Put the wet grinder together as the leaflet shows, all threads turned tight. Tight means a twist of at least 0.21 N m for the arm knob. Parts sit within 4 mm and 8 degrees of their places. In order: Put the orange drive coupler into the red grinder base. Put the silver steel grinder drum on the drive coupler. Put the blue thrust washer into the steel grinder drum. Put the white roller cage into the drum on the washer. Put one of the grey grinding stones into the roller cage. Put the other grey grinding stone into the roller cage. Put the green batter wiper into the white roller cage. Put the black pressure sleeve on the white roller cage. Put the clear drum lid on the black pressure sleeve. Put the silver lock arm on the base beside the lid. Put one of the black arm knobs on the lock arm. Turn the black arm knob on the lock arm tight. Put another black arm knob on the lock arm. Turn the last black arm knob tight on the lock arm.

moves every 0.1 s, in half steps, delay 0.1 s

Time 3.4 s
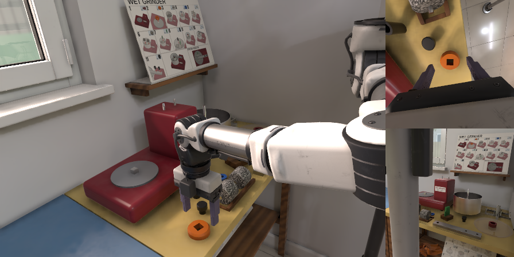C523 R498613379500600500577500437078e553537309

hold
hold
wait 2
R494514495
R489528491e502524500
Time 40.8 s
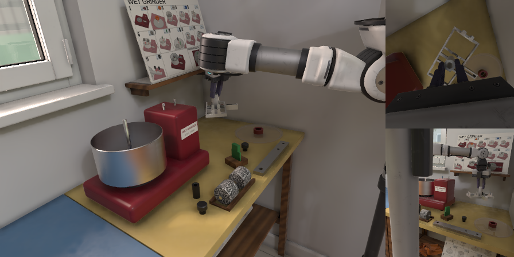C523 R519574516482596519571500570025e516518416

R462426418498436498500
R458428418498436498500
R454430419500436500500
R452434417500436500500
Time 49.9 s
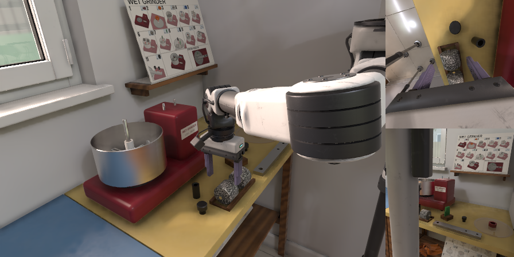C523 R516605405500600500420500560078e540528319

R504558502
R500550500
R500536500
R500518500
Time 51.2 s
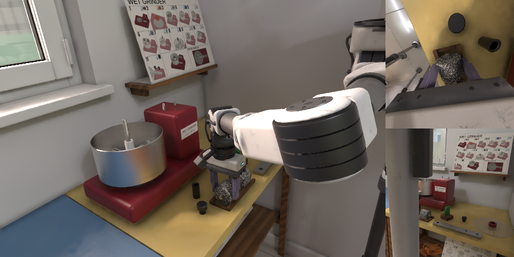C523 R517618405500600500421500561057e538536321

hold
R500482500
R496464500
R480450500
R460440498
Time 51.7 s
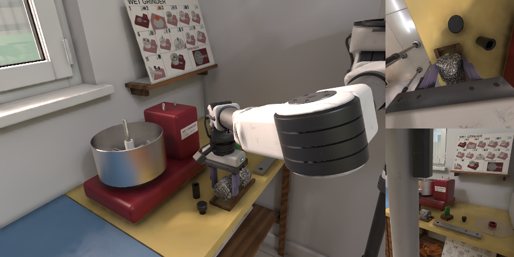C523 R516613405500600500421500561057e538534320

R442428498
R432418497
R428412497
R428412497
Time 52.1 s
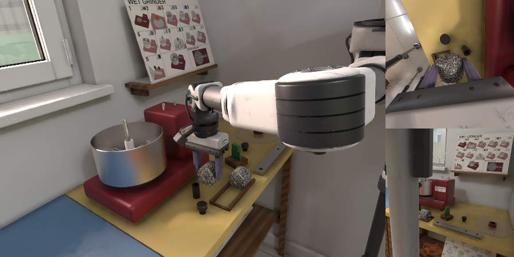C523 R504598404501600500421501561057e537526322

R430412497e488466519
R430412499e486470521
R432412499500500502500
R432414499
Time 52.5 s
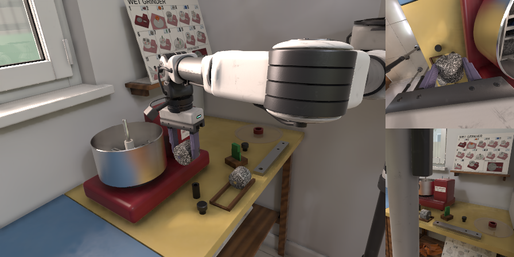C523 R489580404501600500421501561057e535519325

R429420505
R426430513
R420452520
R413476526
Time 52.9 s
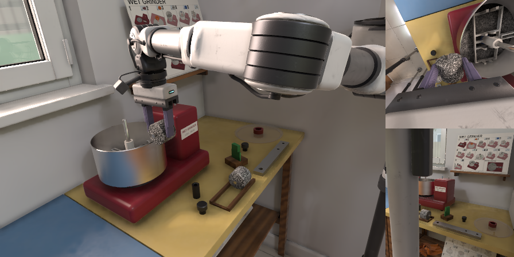C523 R474564405500600500421500561057e530512333

R415506524
R424528519
R433542510
R440544502
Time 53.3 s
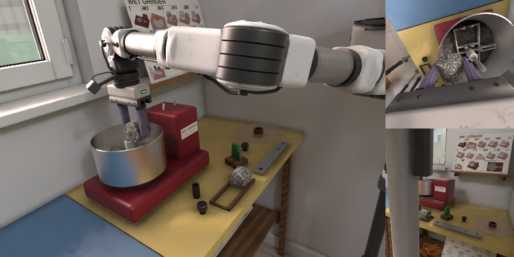C523 R457566410501600500421501561057e522513345

R444546499
R448544499
R453542506
R459538510
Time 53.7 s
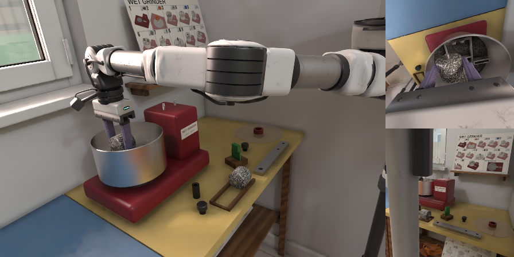C523 R446576410501600500421500561057e517519353

R469534513
R477526514
R487514509
hold
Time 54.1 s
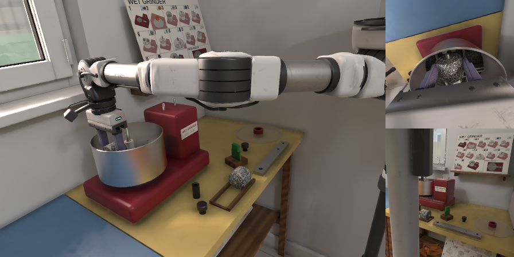C523 R440583413500600500421500561057e514524360

hold
hold
hold
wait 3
R502510500
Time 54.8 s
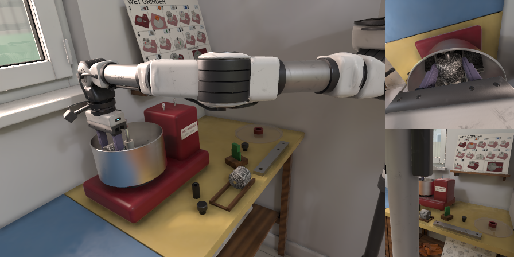C523 R439583412500600500421500561057e514524361

R502522500498500500500
R500524500
R500518502
R502516500
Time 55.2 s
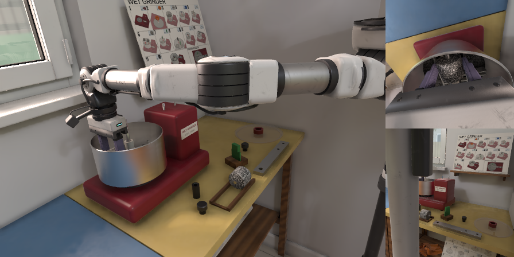C523 R439587413500600499421501561057e513526361

R502516500
R500514500
R500512500
R500508500
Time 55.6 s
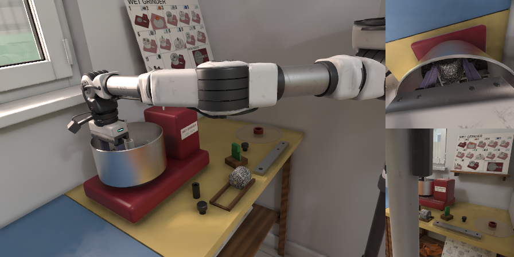C523 R439591413500600499421501561057e513527361

hold
hold
R500500500500500500510
hold
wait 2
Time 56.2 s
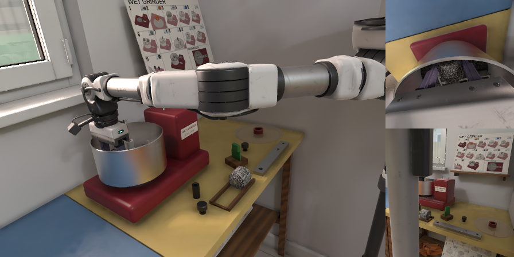C523 R439591413500600499421501561057e513528361

hold
hold
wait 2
R500478500
R500456500500500500510
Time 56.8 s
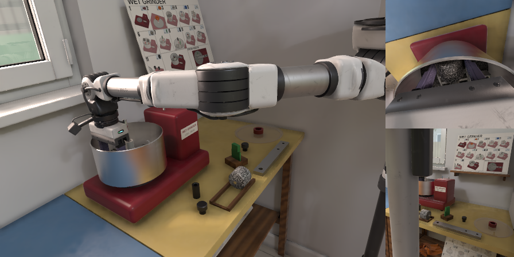C523 R439591413500600499421501561067e513528361

R504434498
R510428497
R533422491
R560426484
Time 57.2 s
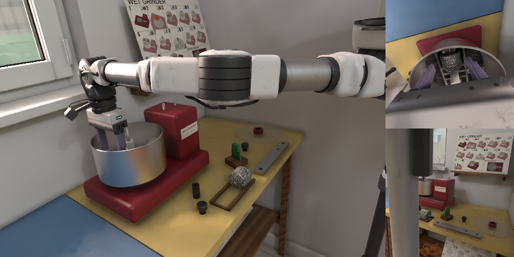C523 R440579412500600499421500561078e514522361

R585442478e536470421
R599464473e540476417
R605482476e546484416
R608490480
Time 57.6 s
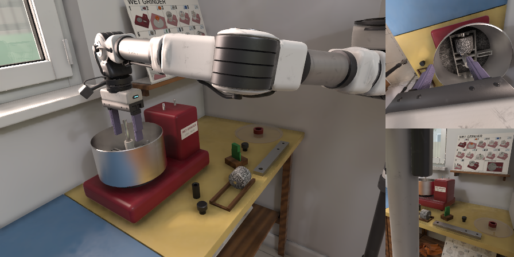C523 R456567408499600499421500561077e521515346

R611502491
R610512501
R607526514502500496500
R602536528
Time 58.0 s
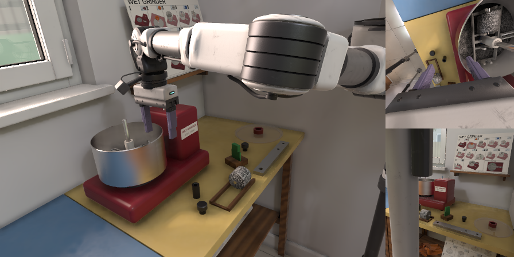C523 R479567406499600499421500561077e530512333

R595548533
R591556535
R589562533
R588566529
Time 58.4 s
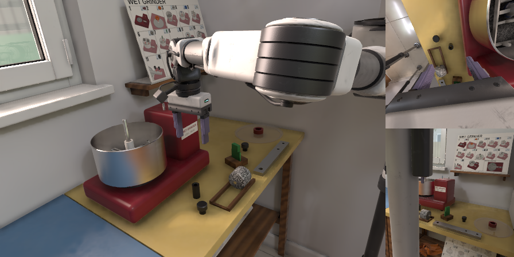C523 R499576413500600499421500561077e533514329

R584568524e489530505
R582570522e487532507
R578570520e485532513
R573564519e482532518
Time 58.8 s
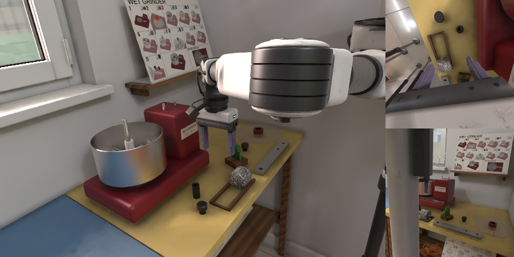C523 R516591418500600499421500561077e531519330

R557550514500498500500
R537534510
R520518504
hold
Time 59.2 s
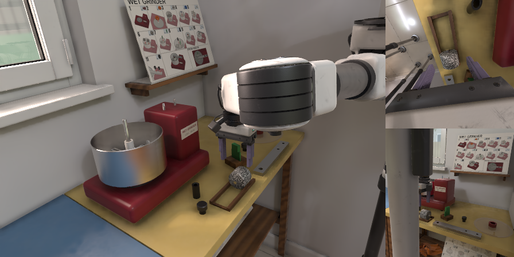C523 R528601421500600499420500560077e527525333

hold
hold
hold
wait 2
R503522506500502500500
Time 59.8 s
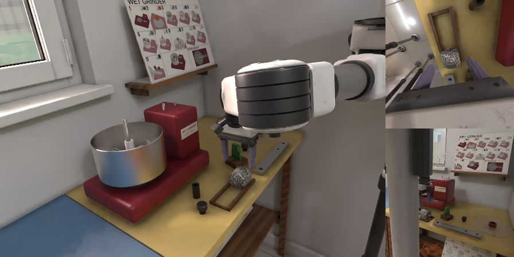C523 R529602421500600500420500560077e527525333

R507544511
R507560509
R504560502
R502550500
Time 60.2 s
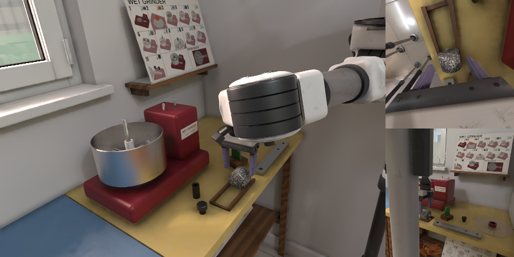C523 R530612423500600499421500561077e525529336

R500534500
R500518500
R500506500
hold
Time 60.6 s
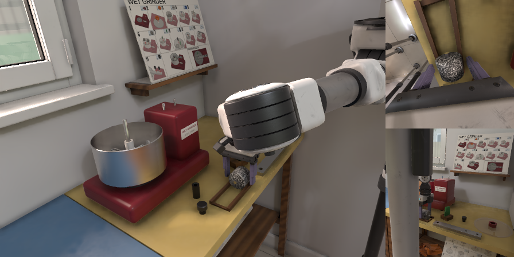C523 R530618423500600500421500561077e524534337

R500500500500500500467
hold
hold
hold
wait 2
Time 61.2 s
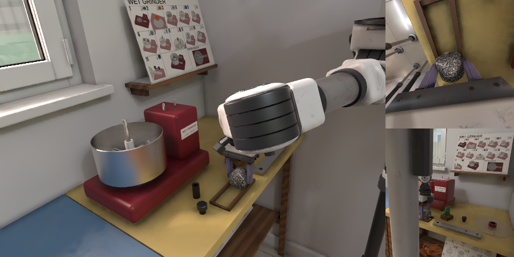C523 R530618423500600500421500561058e524534337

hold
hold
R500482500
R498464500
R488446499
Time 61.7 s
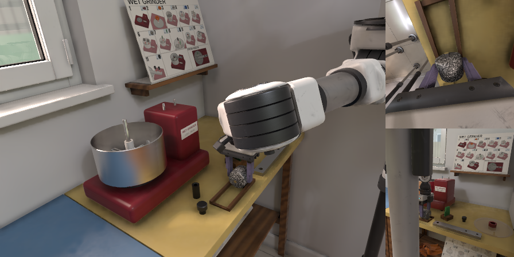C523 R530616423500600500421500561057e524533337

R474436499
R450428499
R430428497
R418428496
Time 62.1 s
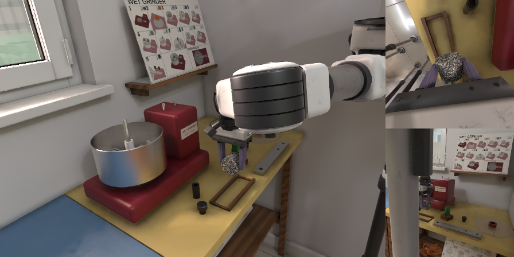C523 R523603423500600499421501561057e526526335

R414430498
R416428500
R419426502
R423422505
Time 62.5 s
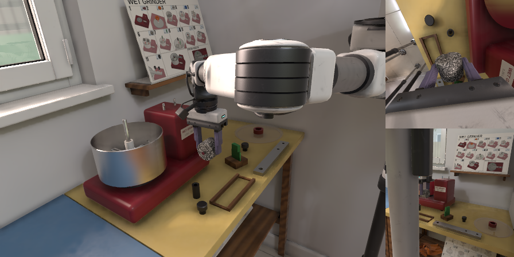C523 R506588422501600499421501561057e527519335

R425418505e494474518
R427416505
R429416507
R427422511500500502500
